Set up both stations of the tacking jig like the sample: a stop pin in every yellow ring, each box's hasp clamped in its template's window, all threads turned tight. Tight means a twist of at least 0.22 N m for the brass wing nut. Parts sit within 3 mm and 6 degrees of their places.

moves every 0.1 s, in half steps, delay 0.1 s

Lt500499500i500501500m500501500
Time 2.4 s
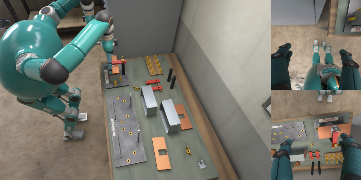C552 R474655418500600499487501599126t500425646i512574647m488574647e437609356 L439669496500600500513500401126t500575645i512426647m488426647e424624568

R504494503500488500500 L495488507500498500500t500491500i500509500m500509500
R511484508500468500500 L485470518500494500500t500488500i500512500m500512500
R520482514500446500500 L467458537500488500500t500489500i500511500m500511500
R528486517500426500500 L447458558500480500500t500492500i500511500m500511500
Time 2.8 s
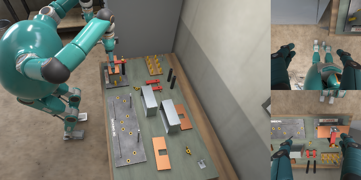C552 R475652419500600499471501596126t500425646i512574647m488574647e438608357 L436665499500600500516500401111t500565646i512437647m488437647e422623570

R531492520500416500500 L439466571500474500500t500494500i500511500m500511500
R531494522500414498500e520504526 L437474572502474500500t500494500i500511500m500511500
R531498520500412498500 L447486560502478500500t500494500i500511500m500511500
R531498520500410498500 L462498542500484500500t500493500i500511500m500511500
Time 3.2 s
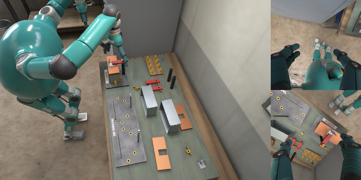C552 R483650424500600500416500555126t500425646i512574647m488574647e444610364 L422658515501600500535500406087t500556646i512451647m488451647e401620584

R533502520500410500500 L480504523500492502500t500492500i500511500m500511500
R533504520500412500500 L492502509t500492500i500511500m500511500
R533504520500412498500 Lt500491500i500512500m500512500
R533504520500412498500e517508529 Lt500491500i500512500m500512500
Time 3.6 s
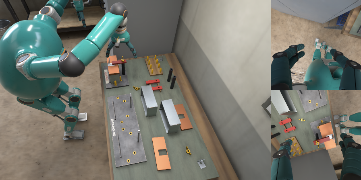C552 R489651428500600500400500499126t500425646i512574647m488574647e448613369 L420658518500600500539500408068t500547646i512463647m488463647e396621586

R531506520500412498500 Lt500491500i500512500m500512500
R531506522500412498500 Lt500489500i500507500m500507500
R531508522500412500500 Lt500488499i500506499m500506499
R533512520500412500500 Lt500487500i500505500m500505500
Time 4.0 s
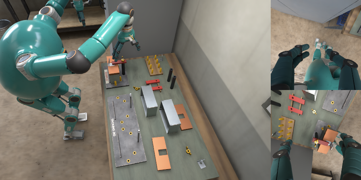C552 R496652432500600500421500439126t500425646i512574647m488574647e452615375 L419658518500600500539500408043t500535646i512475647m488475647e397621586

R533514520500410498500 Lt500498499i500502499m500502499
R531516520500412498500 Lt500491498i500509498m500509498
R528518517500422498500 Lt500495500i500501500m500501500
R522526514500438498500 Lt500491498i500505499m500505499
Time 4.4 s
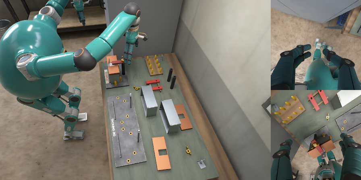C552 R503655437499600500475500403126t500425646i512574647m488574647e456619383 L420658518500600500539500408027t500525645i512481646m488481646e397621586

R513520508500460498500 Lt500482494i500513496m500513496
R506510503 Lt500500501i500498501m500498501
R502502500500496500500
hold
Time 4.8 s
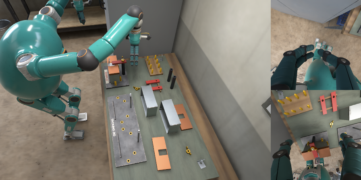C552 R505658438500600500499500400126t500425646i512574647m488574647e458622386 L420658517500600500538500408018t500518645i512483646m488483646e397621586

hold
Li500498500m500498500 B500499500
B501497500
B502495500
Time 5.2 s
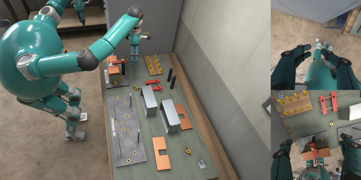C552 R505658438500600500499500400126t500425646i512574647m488574647e458622386 L420658517500600500538500408025t500521646i512479647m488479647e397621586

B503492500
R500500500 B503489500
B504486500
B505483500
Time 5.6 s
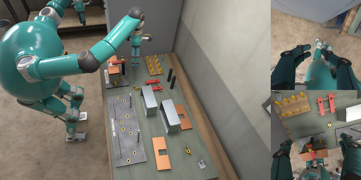C552 R507658434500600500499500400126t500425646i512574647m488574647e459622383 L421658514500600500539500408025t500522646i512479647m488479647e398621583

B506480499
B507478499
B508477500
B508475500
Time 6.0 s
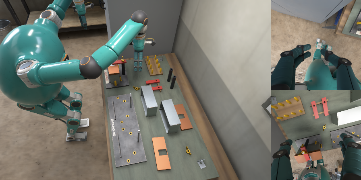C552 R511658424500600500499500400126t500425646i512574647m488574647e464622372 L426658504500600500538500408025t500522646i512479647m488479647e403621572

B509472500
B510470500
B510468499
B510466499
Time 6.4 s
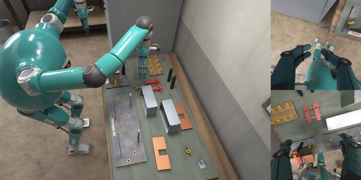C552 R516658414500600500499500400126t500425646i512574647m488574647e468622363 L431658493500600500538500408025t500522646i512479647m488479647e407621564

B511465500
B512464500
B512463499
B512462499
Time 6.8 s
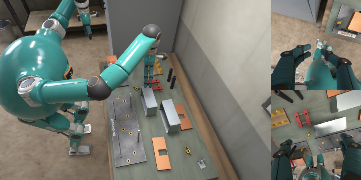C552 R523658399500600500499500400126t500425646i512574647m488574647e474622349 L438658479500600500538500408025t500522646i512479647m488479647e414621549

B512461500
B512460500
B512460499
B513460499
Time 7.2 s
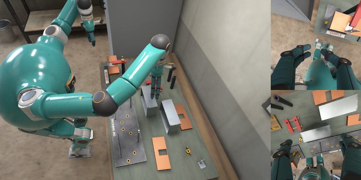C552 R530658382500600500498500400126t500425646i512574647m488574647e482622332 L445658462500600500538500408025t500522646i512479647m488479647e422621533

B513460500
B512461500
B512462499
B512462499
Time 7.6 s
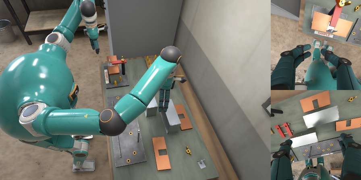C552 R538658366500600500498500400126t500425646i512574647m488574647e489622316 L453658445500600500538500407025t500522646i512479647m488479647e429621516

B512462500
B512463500
B511465499
B510466499
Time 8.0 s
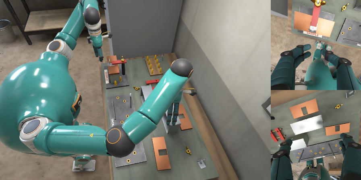C552 R546658348500600500498500400126t500425646i512574647m488574647e498622296 L461658428500600500538500407025t500522646i512479647m488479647e439621497

B510468500
B510470500
B509472500
B508473499
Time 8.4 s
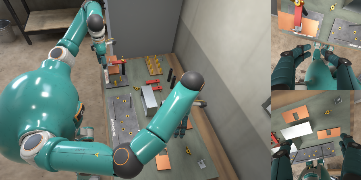C552 R552658335500600500498500400126t500425646i512574647m488574647e503622283 L467658415500600500538500407025t500522646i512479647m488479647e445621484

B508475499
B507478500
B506481500
B505483500
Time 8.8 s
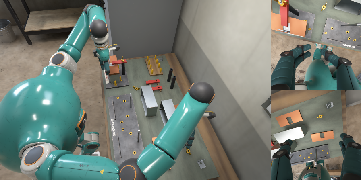C552 R556658325500600500498500400126t500425646i512574647m488574647e508622274 L471658406500600500538500407025t500522646i512479647m488479647e449621475

B505485500
B504488500
B503491500
R500500502 B502494500
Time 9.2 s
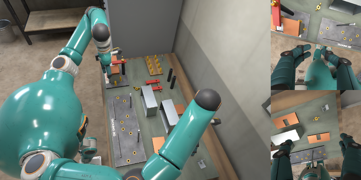C552 R558658320500600500498500400126t500425646i512574647m488574647e510622268 L474658400500600500538500407025t500522646i512479647m488479647e451621469

B501496500
hold
hold
hold
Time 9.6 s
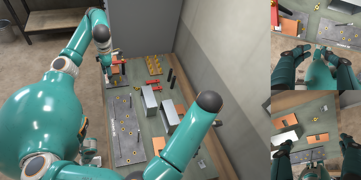C552 R559658319500600500498500400126t500425646i512574647m488574647e510622267 L474658399500600500537500407025t500522646i512479647m488479647e452621468

R509498481500504500500 L511496516500494500500
R519496459500510500500 L525492533502486500500
R529500440500516500500 L542494554502476500500
R532506432500518500500 L554500574502468502500
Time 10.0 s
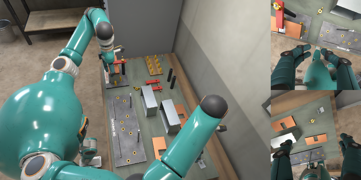C552 R562658312500600500491500400126t500425646i512574647m488574647e510622264 L479657406499600501547501412025t500522646i512479647m488479647e448622470

R525514448500514500500 L564506588504462503500
R515520472498508500500 L567510593504460501500
R506514489 L569514593504460501500
L569516593504460501500
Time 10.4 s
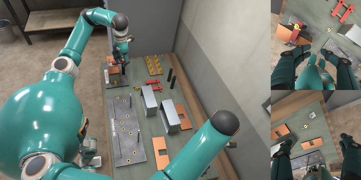C552 R566661304500600500484500401126t500425646i512574647m488574647e509624261 L493659426497600502570504429025t500522646i512479647m488479647e443626473

L570518591504460503500
L570520591504460503500
L570524591504460503500e517506497
L570528591502460500500
